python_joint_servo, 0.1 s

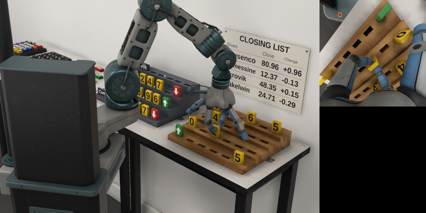R joints 30 42 16 120 -4 46 -34, 320 -384 23, 3 4 -100, 82 -57 0, 8, tips 0 -13 157, 124 0 138, 0 14 159, -124 0 138. Torso joints 552. Base. Camera -1149 -449 764, 90 16 -41, 18 -98 1
arm.servo_j([0.526, 0.725, 0.272, 2.100, -0.063, 0.799, -0.596])
arm.gripper.move(0.008)
arm.move_thumb(0.000, -0.013, 0.157)
arm.move_index(0.124, 0.000, 0.138)
arm.move_middle(0.000, 0.014, 0.159)
arm.move_ring(-0.124, 0.000, 0.138)
torso.move(0.552)
base.move(0.000, 0.000, 0.000)

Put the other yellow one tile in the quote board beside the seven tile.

arm.gripper.move(0.000)
arm.move_thumb(0.000, -0.008, 0.153)
arm.move_middle(0.000, 0.009, 0.156)
